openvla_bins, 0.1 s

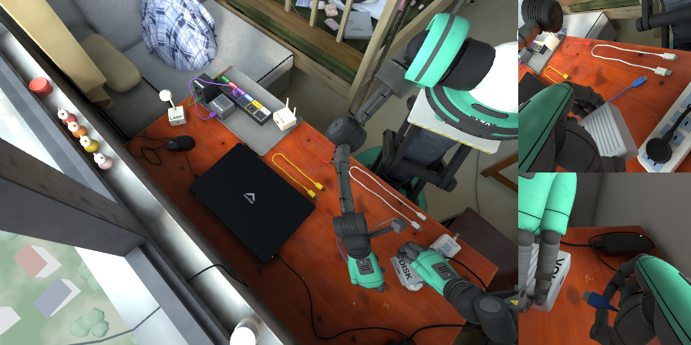R 316 274 717, 41 33 85, 14 90 -41, 5, tips 19 32 107, 18 59 108, 6 45 63, -10 43 56, -22 42 51. L 428 256 700, 4 42 91, 26 87 -41, 69, tips 15 -9 125, 21 -93 125, 4 -94 125, -12 -94 121, -28 -89 109. Base. Camera 878, -3 -41 -91

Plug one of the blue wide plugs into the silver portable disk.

128 131 125 127 125 121 0 128 128 128 128 128 128 128 128 128 128 128 128 128 128 128 128 128 128 128 128 128 145 128 128 128 128 128 128 128 128 128 128 128 128 128 128 128 128 128 128
